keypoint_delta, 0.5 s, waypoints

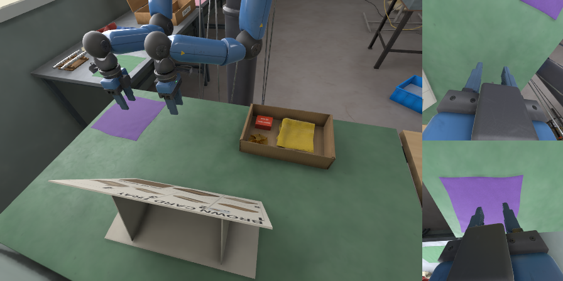R -370 466 611, 1 100 0, -23 0 -97, 44. L -171 465 564, 1 100 0, 23 0 97, 44. Base. Camera 578, -7 76 64, 100 9 0

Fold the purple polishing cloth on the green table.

R503499500499501500499500500 L503499501498501499498500499 B544416423
